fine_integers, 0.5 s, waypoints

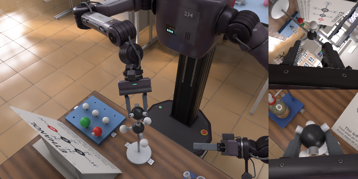R 523 84 1007, 41 46 -79, 71 -71 -4, 45. L 475 307 952, 41 -87 -28, 58 1 82, 47. Base. Camera 911 407 1653, -52 -45 -72, -63 77 -3
52342,8380,100662,-25285,-10296,-8498,4545,47530,30673,95199,16256,8873,-814,4748,0,0,0

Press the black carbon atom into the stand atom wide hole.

52264,8331,97826,-25300,-10308,-8501,3555,47467,30647,95236,16270,8874,-809,4748,-16,15,2
